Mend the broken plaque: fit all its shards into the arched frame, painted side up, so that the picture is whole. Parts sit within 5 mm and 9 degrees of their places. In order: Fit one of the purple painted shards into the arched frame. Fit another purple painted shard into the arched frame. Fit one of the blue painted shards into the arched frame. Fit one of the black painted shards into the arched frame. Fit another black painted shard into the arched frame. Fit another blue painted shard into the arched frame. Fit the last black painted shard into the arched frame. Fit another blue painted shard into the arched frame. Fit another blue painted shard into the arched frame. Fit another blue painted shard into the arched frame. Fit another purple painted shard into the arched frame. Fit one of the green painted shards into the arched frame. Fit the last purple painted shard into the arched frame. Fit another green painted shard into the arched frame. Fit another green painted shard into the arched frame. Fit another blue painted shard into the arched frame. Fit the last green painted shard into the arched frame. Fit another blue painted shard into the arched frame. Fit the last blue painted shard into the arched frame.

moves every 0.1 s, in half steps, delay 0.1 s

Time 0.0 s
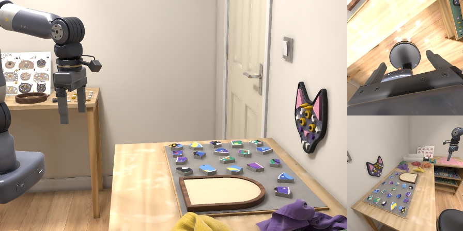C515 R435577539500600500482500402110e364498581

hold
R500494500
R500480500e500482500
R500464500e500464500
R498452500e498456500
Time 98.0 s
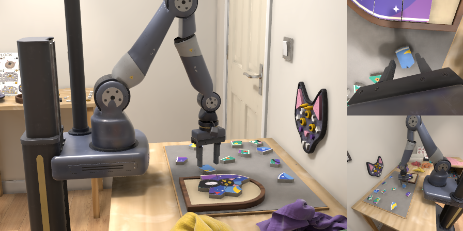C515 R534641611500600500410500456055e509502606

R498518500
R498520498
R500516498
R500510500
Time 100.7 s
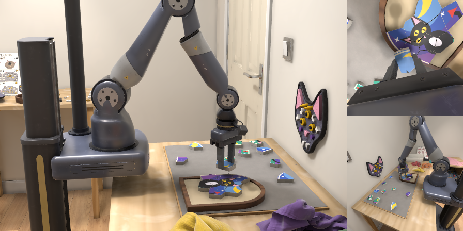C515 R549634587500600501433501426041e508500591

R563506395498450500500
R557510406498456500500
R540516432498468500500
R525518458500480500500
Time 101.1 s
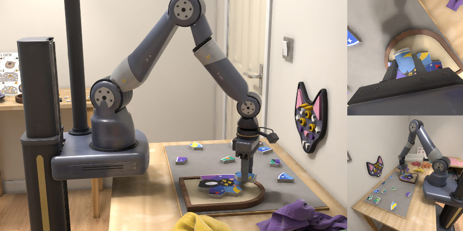C515 R562636566500600500462500408041e514507579

R511512482
hold
hold
hold
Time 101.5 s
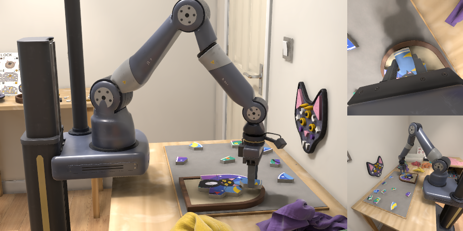C515 R564638562500600500467500406041e517510576

R500502502
R500506502500498500500
R498510502
R498512500
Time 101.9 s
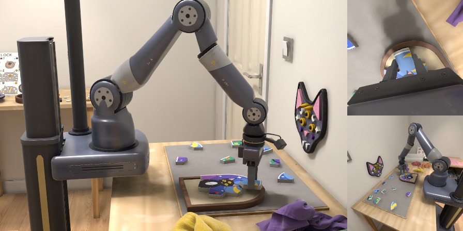C515 R564639562500600500468500405041e517511576

R496510501
R494508501
R494510501
R496510501
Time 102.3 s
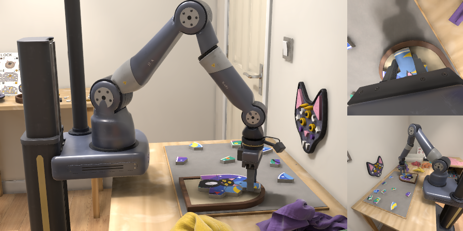C515 R564641562500600500468500405041e518512575

R498506502
hold
hold
hold
R498498500500500500510
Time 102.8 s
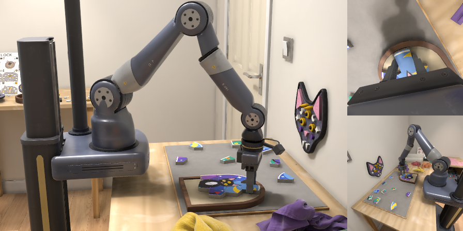C515 R563643563500600500468500405041e519513575

R498498500500500500505
hold
hold
R501488504
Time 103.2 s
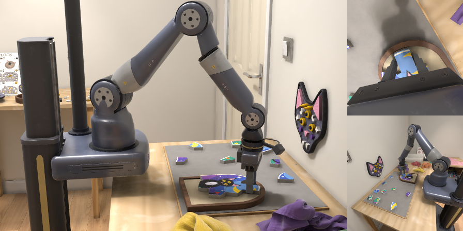C515 R563643563500600500468500405046e519513575

R506470513
R520462538500498498500
R538470573500494500500
R554484600500494500516
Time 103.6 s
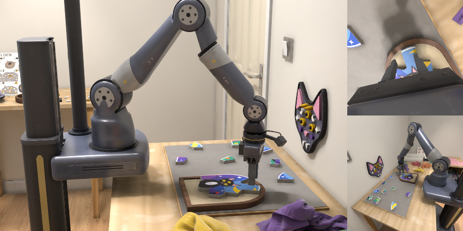C515 R567637569500600500469500405046e517510578

R558494611500494500500
R558498613500494500500
R562498614500494498500
R560500612500492498500
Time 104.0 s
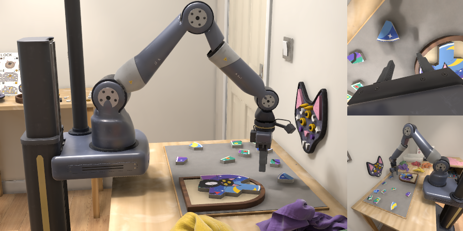C515 R581636596500600500474500403062e524514595

R560500612502492500500
R557504607502494500500
R551512596500494498500
R540518576
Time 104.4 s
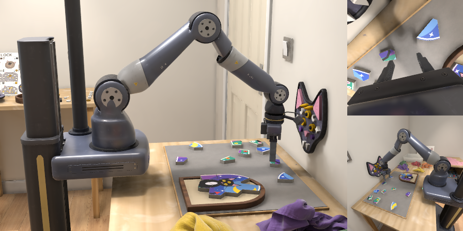C515 R592637617500600500479500402062e528521605

R526524549
R512520524502498500500
hold
R500500500
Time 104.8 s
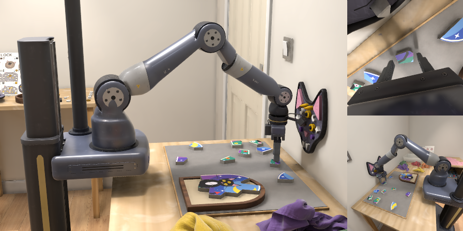C515 R597641626499600500481500402062e532530612

R498498498500500498500
hold
hold
R500506498
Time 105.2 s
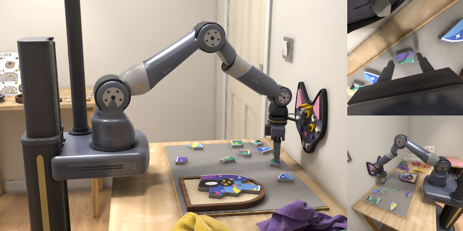C515 R597641626500600500481500402062e532530612

R500512498
R498516498
R498514500
R498510500
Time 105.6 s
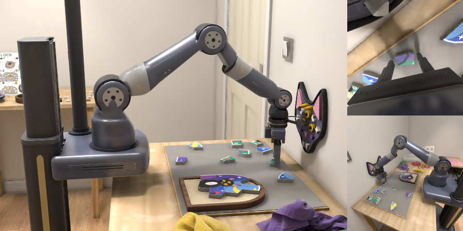C515 R597644626500600500481500402062e533531612

R498506500
hold
hold
R498498498500500500483
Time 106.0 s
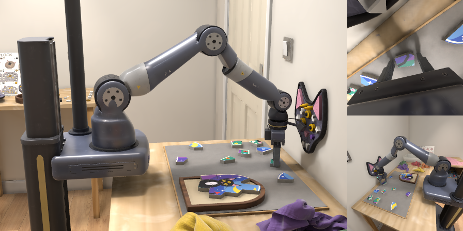C515 R597645626500600500481500402062e533532612

hold
hold
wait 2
R500498500500500500495
hold
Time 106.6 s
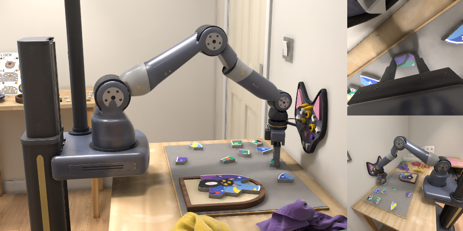C515 R597645626500600500481500402049e533532612

R498498500
hold
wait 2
R497472495
R490448490
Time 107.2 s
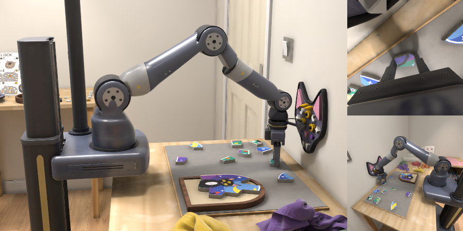C515 R597645626500600500481500402049e533532612

R462440463
R430452433
R413470414
R406488409
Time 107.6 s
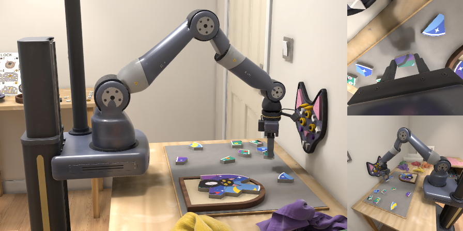C515 R587634616500600500481500402049e527520607

R404496407
R404498407500502500500
R402498406
R404500407
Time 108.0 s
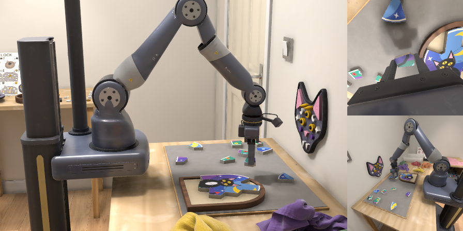C515 R564633594501600501480501402049e515505594

R404500407
R406498409
R404498407
R406500409
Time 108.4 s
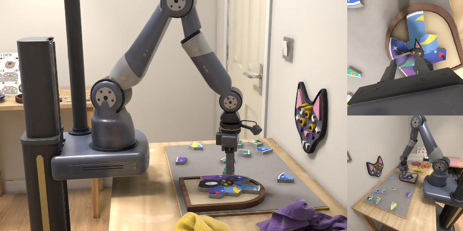C515 R547633576501600501480501402049e508500585

R413504414
R423510426498502502500
R444514446
R466516464
